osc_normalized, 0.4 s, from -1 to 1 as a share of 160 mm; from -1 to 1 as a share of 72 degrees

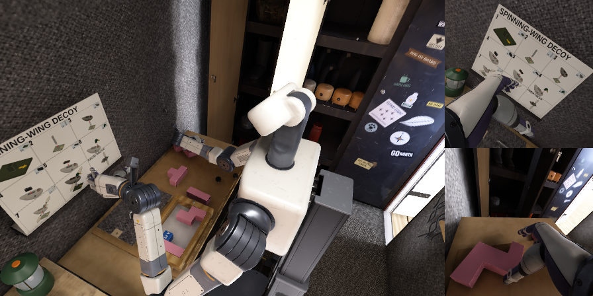R 609 -495 841, 25 -30 -92, -55 -83 12, 96, tips 15 -11 124, 24 103 125, 6 105 126, -10 40 66, -22 40 59. L 559 135 1221, 60 -72 -36, -77 -64 -3, 96, tips 15 12 123, 21 -106 124, 4 -106 125, -13 -107 122, -28 -104 102. Base. Camera 16 535 1841, 27 -71 -65, -91 -41 7

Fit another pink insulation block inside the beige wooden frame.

[0.001, -0.003, -0.048, -0.002, -0.007, 0.000, -1.00, 0.000, 0.000, 0.000, 0.000, 0.000, 0.000, 0.000, 0.000, 0.000, 0.000, 0.000, 0.000, 0.000, 0.000, 0.000, 0.000, 0.000, 0.000, 0.000, 0.000, 0.000, -1.00, 0.000, 0.000, 0.000, 0.000, 0.000, 0.000, 0.000, 0.000, 0.000, 0.000, 0.000, 0.000, 0.000, 0.000, 0.000, 0.000, 0.000, 0.000]
